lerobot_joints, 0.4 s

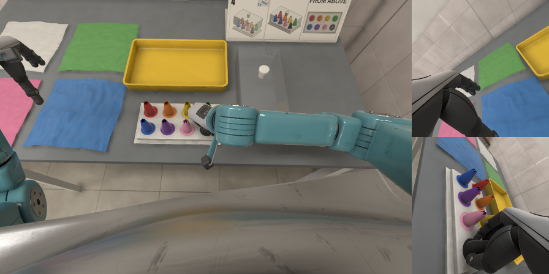R joints 42 28 -76 125 8 -85 43, 374 -48 40, 12 -17 -98, 82 57 1, 23, tips 15 25 124, 21 64 125, 4 62 125. L joints 29 19 6 122 14 -109 12, 481 330 183, 0 0 -100, -98 -19 0, 96, tips 15 12 123, 21 -106 124, 4 -106 125. Torso joints 334. Base. Head -9 66. Camera 118 -9 546, 40 -6 -91, -15 -99 0
{"right_j1.pos": 42.1, "right_j2.pos": 28.5, "right_j3.pos": -75.7, "right_j4.pos": 125.0, "right_j5.pos": 8.0, "right_j6.pos": -85.2, "right_j7.pos": 43.4, "right_grip.pos": 24, "right_thumb_x.pos": 15.0, "right_thumb_y.pos": 25.1, "right_thumb_z.pos": 124.2, "right_index_x.pos": 20.8, "right_index_y.pos": 63.7, "right_index_z.pos": 125.2, "right_middle_x.pos": 4.3, "right_middle_y.pos": 61.8, "right_middle_z.pos": 125.1, "left_j1.pos": 29.3, "left_j2.pos": 19.0, "left_j3.pos": 5.9, "left_j4.pos": 122.2, "left_j5.pos": 14.3, "left_j6.pos": -109.5, "left_j7.pos": 12.0, "left_grip.pos": 100, "left_thumb_x.pos": 15.2, "left_thumb_y.pos": 12.0, "left_thumb_z.pos": 123.1, "left_index_x.pos": 21.2, "left_index_y.pos": -105.7, "left_index_z.pos": 124.2, "left_middle_x.pos": 4.1, "left_middle_y.pos": -106.2, "left_middle_z.pos": 125.3, "t1.pos": 334.0, "forward.pos": 0.0, "left.pos": 0.0, "turn_left.pos": 0.0, "pan.pos": -8.6, "tilt.pos": 65.8}

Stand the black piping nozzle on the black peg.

{"right_j1.pos": 42.1, "right_j2.pos": 28.5, "right_j3.pos": -75.7, "right_j4.pos": 124.9, "right_j5.pos": 8.1, "right_j6.pos": -85.1, "right_j7.pos": 43.4, "right_grip.pos": 25, "right_thumb_x.pos": 15.1, "right_thumb_y.pos": 24.0, "right_thumb_z.pos": 124.2, "right_index_x.pos": 21.0, "right_index_y.pos": 64.9, "right_index_z.pos": 125.3, "right_middle_x.pos": 4.3, "right_middle_y.pos": 63.2, "right_middle_z.pos": 124.9, "left_j1.pos": 29.4, "left_j2.pos": 19.0, "left_j3.pos": 5.9, "left_j4.pos": 122.1, "left_j5.pos": 14.3, "left_j6.pos": -109.5, "left_j7.pos": 12.0, "left_grip.pos": 100, "left_thumb_x.pos": 15.2, "left_thumb_y.pos": 12.0, "left_thumb_z.pos": 123.1, "left_index_x.pos": 21.2, "left_index_y.pos": -105.7, "left_index_z.pos": 124.2, "left_middle_x.pos": 4.1, "left_middle_y.pos": -106.2, "left_middle_z.pos": 125.3, "t1.pos": 334.0, "forward.pos": -0.1, "left.pos": 0.0, "turn_left.pos": 0.0, "pan.pos": -8.6, "tilt.pos": 65.8}
